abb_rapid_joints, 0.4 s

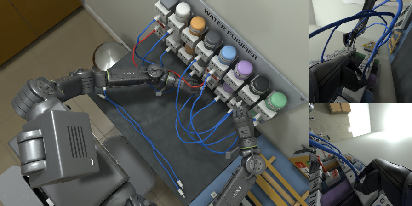R joints 17 41 -15 90 -44 47 72, 562 -195 309, 63 63 -46, 0 59 81, 4, tips 13 27 104, 13 49 105, 5 38 52, -8 36 47, -18 35 43. L joints 25 17 -44 74 -51 26 50, 563 -37 148, 64 -52 -57, 0 73 -68, 4, tips 14 -28 104, 13 -50 105, 5 -38 52, -9 -36 47, -18 -35 43. Torso joints 876. Base. Camera 183 -177 1286, 17 19 -97, 74 -67 0
T_ROB_R: MoveAbsJ [17.4,40.9,-14.6,90.5,-44.2,47.5,72.4], vmax, fine, tool0;
T_ROB_R: g_MoveTo 4.1;
T_ROB_R: Set_thumb [12.9,26.6,104.2];
T_ROB_R: Set_index [13.2,49.0,105.5];
T_ROB_R: Set_middle [5.4,37.7,52.5];
T_ROB_R: Set_ring [-8.3,36.2,46.7];
T_ROB_R: Set_little [-18.1,34.7,43.0];
T_ROB_L: MoveAbsJ [24.6,16.8,-43.7,73.8,-51.4,25.7,50.0], vmax, fine, tool0;
T_ROB_L: g_MoveTo 3.9;
T_ROB_L: Set_thumb [13.7,-27.8,104.2];
T_ROB_L: Set_index [13.2,-50.5,105.0];
T_ROB_L: Set_middle [5.3,-38.0,52.3];
T_ROB_L: Set_ring [-8.7,-36.2,47.0];
T_ROB_L: Set_little [-18.2,-35.0,42.6];
Set_torso [876.1];
Set_base [0.0,0.0,0.0];

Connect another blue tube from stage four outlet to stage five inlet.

T_ROB_R: MoveAbsJ [15.2,39.1,-13.1,92.9,-45.6,42.0,69.6], vmax, fine, tool0;
T_ROB_R: g_MoveTo 0.0;
T_ROB_R: Set_thumb [15.3,40.1,99.8];
T_ROB_R: Set_index [15.1,36.6,100.9];
T_ROB_R: Set_middle [5.4,37.6,53.1];
T_ROB_R: Set_ring [-8.4,36.4,46.4];
T_ROB_R: Set_little [-17.8,34.7,43.0];
T_ROB_L: MoveAbsJ [21.5,14.5,-40.4,74.8,-52.0,22.4,44.6], vmax, fine, tool0;
T_ROB_L: g_MoveTo 0.0;
T_ROB_L: Set_thumb [14.9,-38.5,101.1];
T_ROB_L: Set_index [14.6,-41.1,101.9];
T_ROB_L: Set_ring [-9.0,-35.7,46.6];
T_ROB_L: Set_little [-17.8,-35.0,42.6];
